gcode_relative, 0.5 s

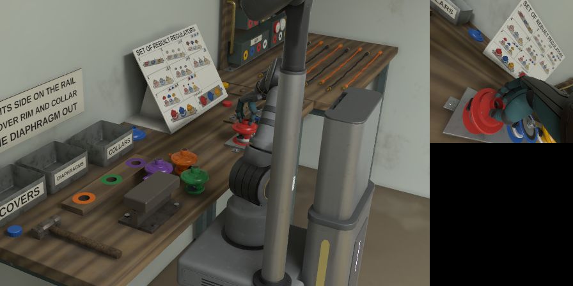R 263 -433 81, 2 0 -100, 93 -36 2, 18, tips 13 23 104, 21 54 105, 4 53 104. Base. Camera -408 1259 850, 38 -82 -42, -90 -43 4

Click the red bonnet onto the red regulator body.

G91 G1 X-0.7 Y-0.9 Z12.9 A-0.1 B-0.1 C-0.1 S3.3
